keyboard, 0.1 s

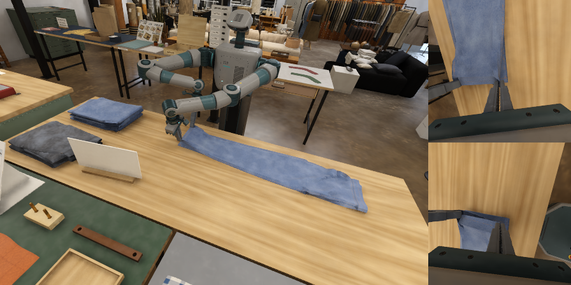R -86 743 1141, -12 94 -32, 33 34 88, 3. L -149 746 992, 11 94 31, -33 34 -88, 4. Base. Camera 1617, 5 61 79, 100 -8 0

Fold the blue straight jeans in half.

R> f3 i1 L> d1 f2 k1
